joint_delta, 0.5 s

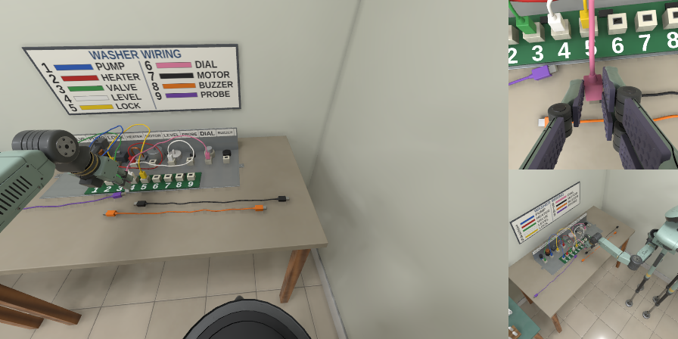R joints -96 101 86 97 80 65 4, 703 377 117, 47 0 -88, -9 -99 -5, 17. Torso joints 600. Base. Head -5 42. Camera 239 -7 554, 74 -6 -67, -9 -100 0

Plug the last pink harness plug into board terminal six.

R450336499608673209437483 T498 B500500500 E499500
